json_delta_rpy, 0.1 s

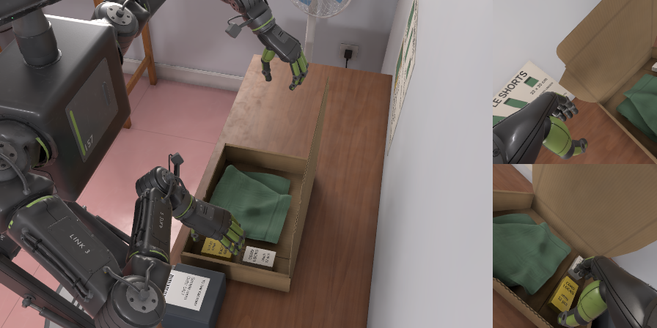R 346 -25 61, 4 1 -100, 99 16 5, 80, tips 16 -1 124, 21 95 125, 4 94 126, -13 95 122, -28 96 107. L 406 338 253, 0 1 -100, -98 18 1, 49, tips 15 -15 124, 21 -79 125, 4 -79 125, -13 -79 121, -28 -81 109. Base. Camera 582 -659 1041, -17 66 -73, 97 26 0

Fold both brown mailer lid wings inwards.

{"right": {"position": {"x": 0.0, "y": -0.1, "z": 9.4}, "grip": 0.83, "index": {"index_x": 0.0, "index_y": -1.3, "index_z": 0.0}, "ring": {"ring_x": 0.0, "ring_y": -1.1, "ring_z": 0.0}}}
